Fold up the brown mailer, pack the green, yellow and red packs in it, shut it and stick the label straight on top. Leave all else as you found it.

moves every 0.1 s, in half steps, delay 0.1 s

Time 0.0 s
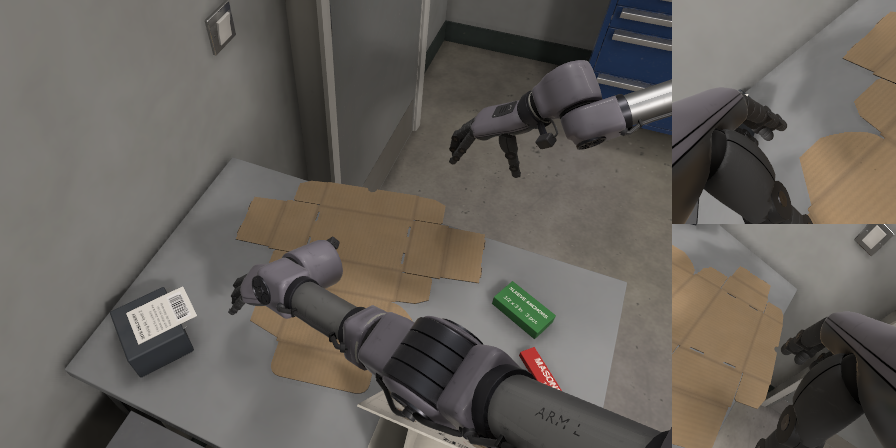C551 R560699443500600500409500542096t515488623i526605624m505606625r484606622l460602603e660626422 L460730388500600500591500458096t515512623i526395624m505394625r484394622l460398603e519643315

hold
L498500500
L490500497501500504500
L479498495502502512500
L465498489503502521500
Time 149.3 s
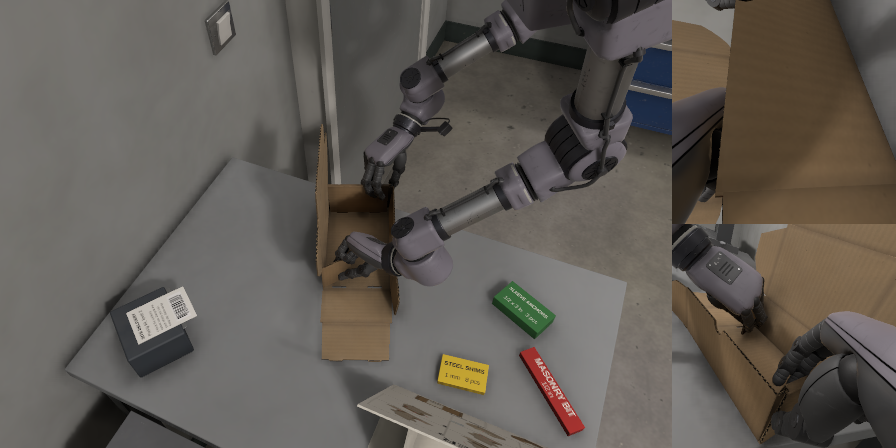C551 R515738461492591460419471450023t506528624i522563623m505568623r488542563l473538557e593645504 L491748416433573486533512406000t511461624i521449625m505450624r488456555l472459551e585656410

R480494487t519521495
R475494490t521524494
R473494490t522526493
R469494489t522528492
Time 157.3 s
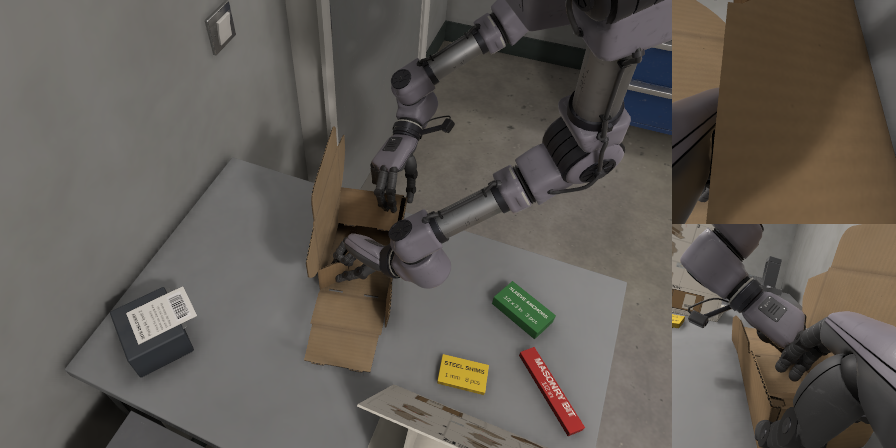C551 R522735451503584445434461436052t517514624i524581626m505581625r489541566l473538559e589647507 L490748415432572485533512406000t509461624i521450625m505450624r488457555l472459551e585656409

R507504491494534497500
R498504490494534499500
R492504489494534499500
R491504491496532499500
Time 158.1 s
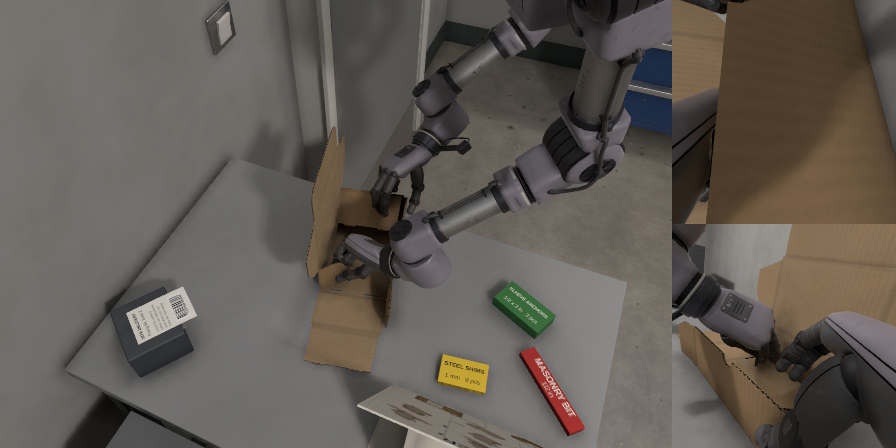C551 R520736447484581443415459467054t515512624i524581626m505581625r489541566l473538559e595644502 L490748415432572485533512406000t509461624i521450625m505450624r488457555l472459551e585656409

hold
R501500504
R487498508
R474498512500498500500
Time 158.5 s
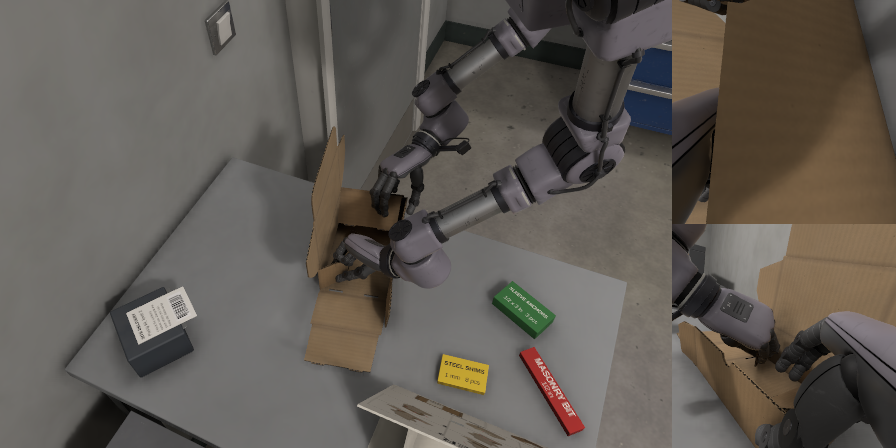C551 R520736447484580443415459467054t515512624i524581626m505581625r489541566l473538559e594644502 L490748415432572485533512406000t509461624i521450625m505450624r488457555l472459551e585656409

R472500514502496500500
R478500515504496499500
R477500517506498501500t496504500
R477500517508496501500t496505500
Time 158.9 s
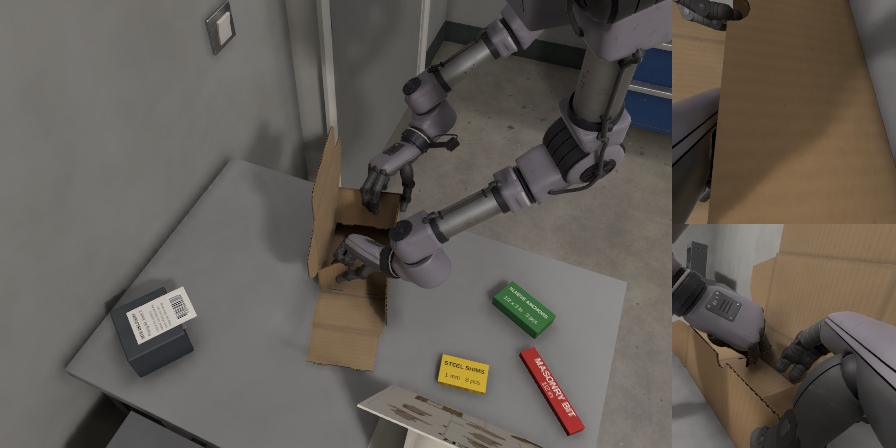C551 R514736449486581444415460464058t518508624i524581626m505581625r489541566l473538559e592646502 L490748415432572485533512406000t509461624i521450625m505450624r488457555l472459551e585656409

R478500515508496501500t495507500
R478500511506496501500t495508500
R478500511506496501500t495510500
R476502512506496503500t495511500
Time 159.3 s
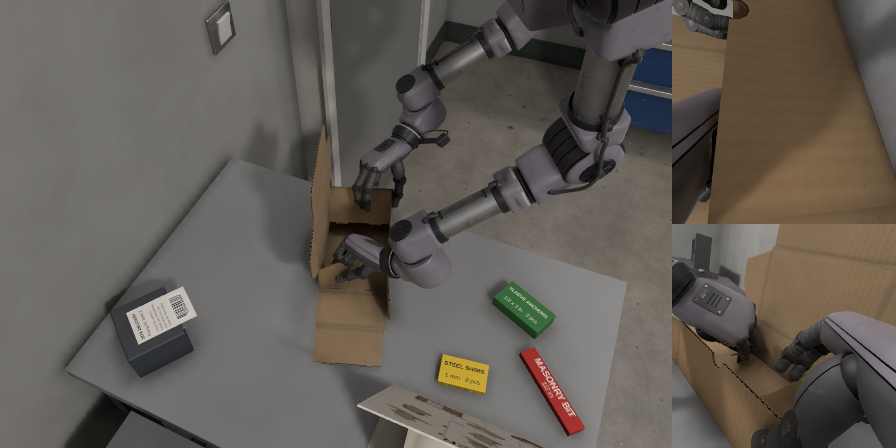C551 R510736452488584447416462460059t516507624i524581626m505581625r489541566l473538559e590647503 L490748415432572485533512406000t509461624i521450625m505450624r488457555l472459551e585656409

R470502514508494503500t496512500
R461502514512492504500t496513500
R455500513512492504500t496513500
R460500512510492503500t498513500
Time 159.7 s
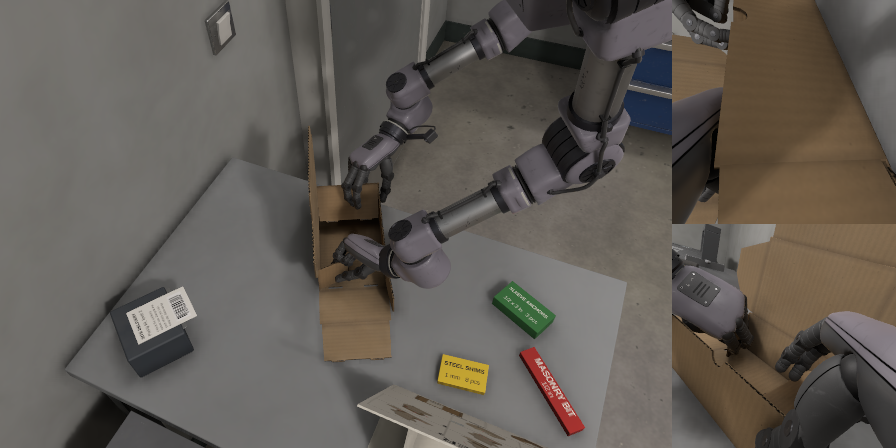C551 R504736455489587452419464454055t512511625i524581626m505581625r489541566l473538559e587649503 L490748415432572485533512406000t509461624i521450625m505450624r488456555l472459551e584656409

R478500511t500510499
Rt501510499
R498500502502500500500t502510499
Rt502509499
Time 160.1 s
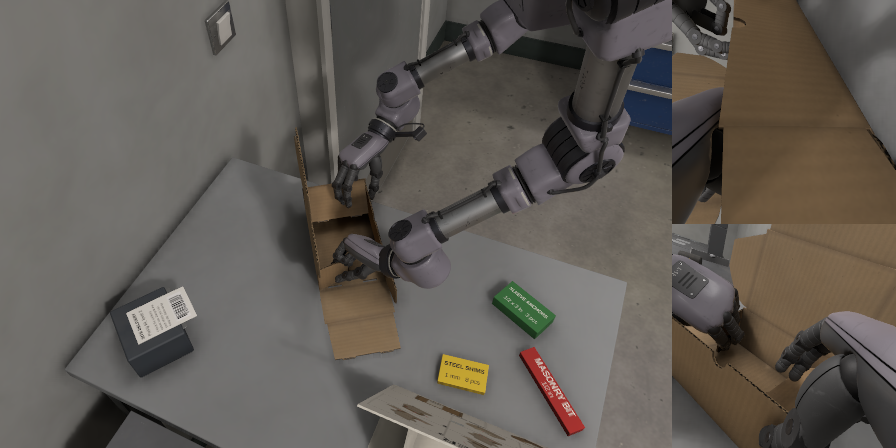C551 R500736457490589455420466450053t512513624i524581626m505581625r489541566l473538559e584650503 L490748415432572485533512406000t509461624i521450625m505450624r488456555l472459551e585656409

Rt502509499
Rt502509499
Rt503509499
R497502508500504498500
R494504513503506494500
R491506519505508493500
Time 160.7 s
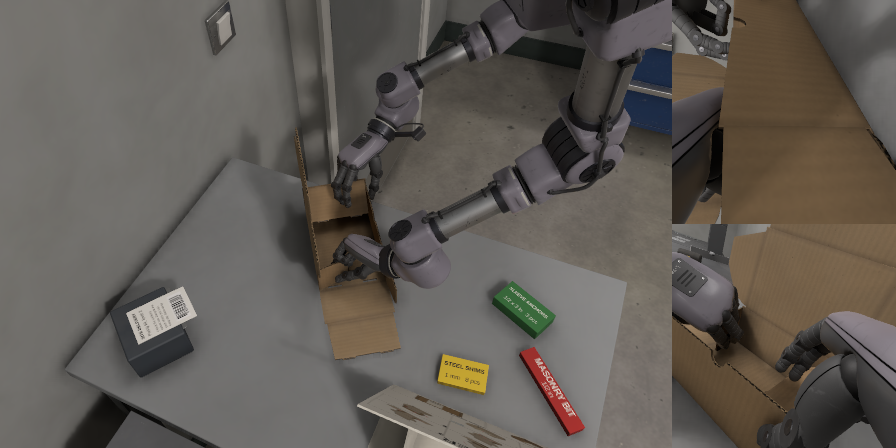C551 R500737457490589455420467451053t515513624i524581626m505581625r489541566l473538559e584651503 L490748415432572485533512406000t509461624i521450625m505450624r488456555l472459551e585656409

R489508521505508493500t500507500
R493508521505510493500t499504500
R495508521507512493500
R497510520507512493500t497501500
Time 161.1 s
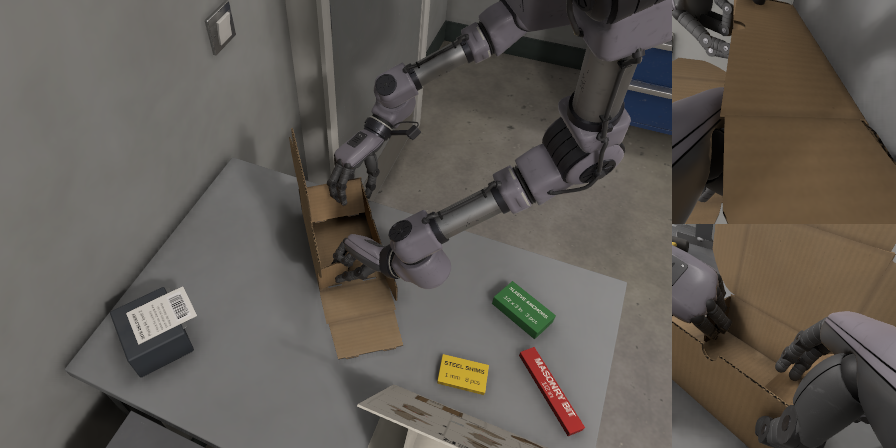C551 R498738460493591458415473455049t518518624i524581626m505582625r489541566l473538559e583651502 L490748415432572485533512406000t509461624i521450625m505450624r488456555l472459551e585656409

R495508519505512493500t497500500
R495508517505510495500t496499500m500498500
R496506516507508497500t497499500
Rt497499500
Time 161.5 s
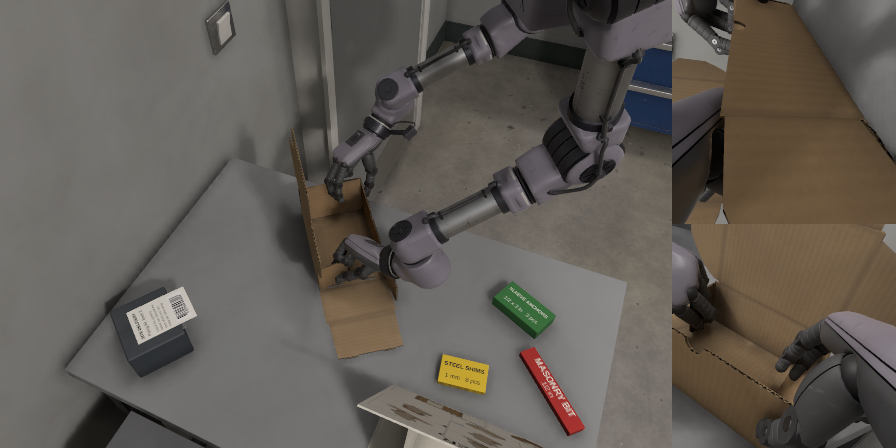C551 R497740463495592462411478461050t516516624i524581626m505582625r489541566l473538559e584651500 L490748415432572485533512406000t509461624i521450625m505450624r488456555l472459551e585656409

R500502510t498499500
Rt498499500
hold
Rt499499500
hold
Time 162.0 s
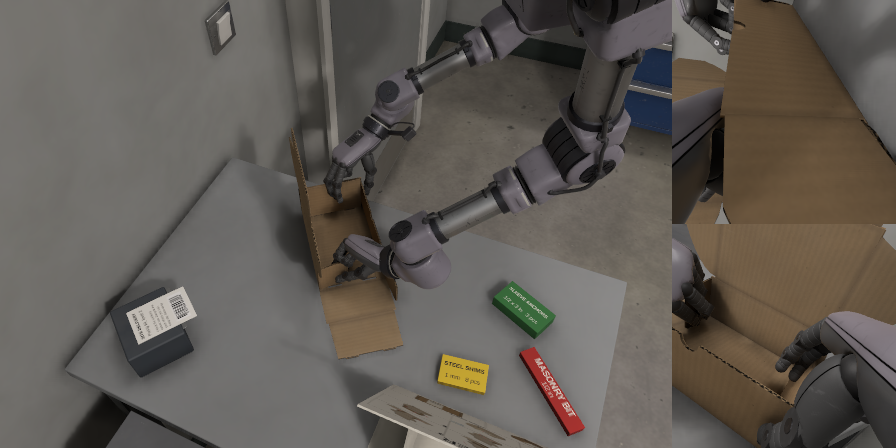C551 R496740463494593464410479461053t514513625i524581626m505581625r489541566l473538559e584651499 L490748415432572485533512406000t509461624i521450625m505450624r488457555l472459551e585656409

R500502510502500500500
R498504514510492503500t501499500m500501500
R493504517517484509500t501498500i500502500m500502500
R497504520519480511500t501497500m500504500
R501504518517478511500t501498500i500502500
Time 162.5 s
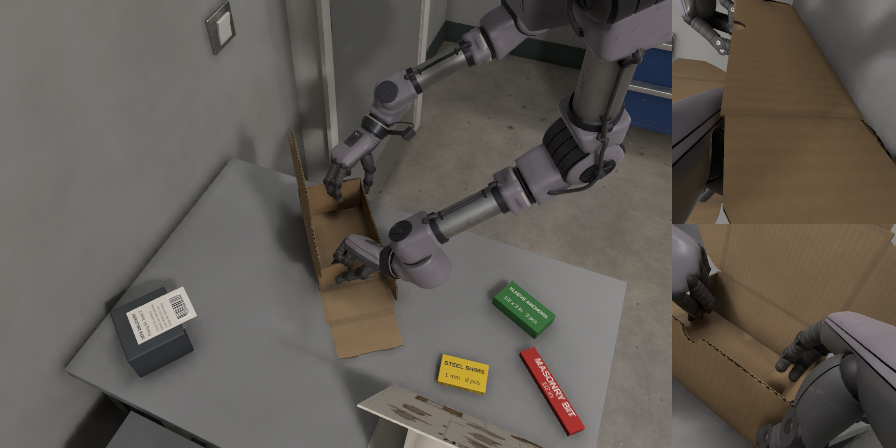C551 R496740464493595469414479454054t514512625i524581626m505580625r489541566l473538559e583651499 L490748415432572485533512406000t509461624i521450625m505450624r488456555l472459551e585656409

R504502517513480510500m500504500
R502500514509482507500
R500500512509484505500m500502500
R498500512509484505500
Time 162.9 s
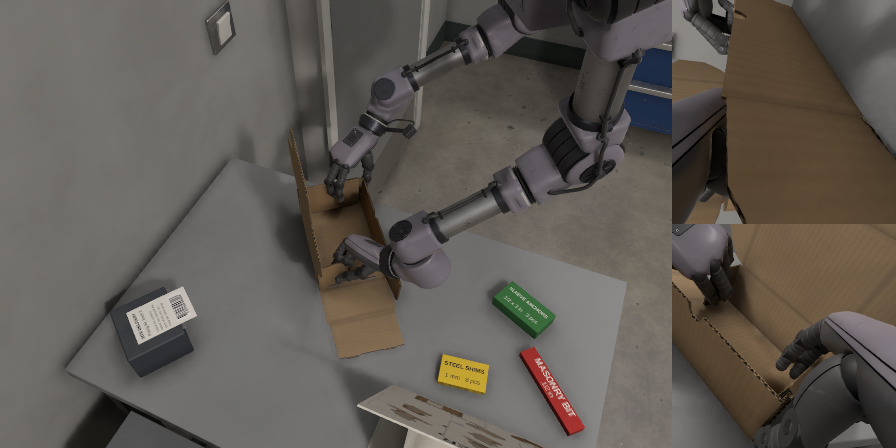C551 R496741467491597476423478440059t515510625i524583626m505584625r489541566l473538559e582652501 L490748415432572485533512406000t509461624i521450625m505450624r488456555l472459551e585656409

R498502512507482507500
R500502512507480507500
R498502512507482507500
R498502510507482507500m500499500
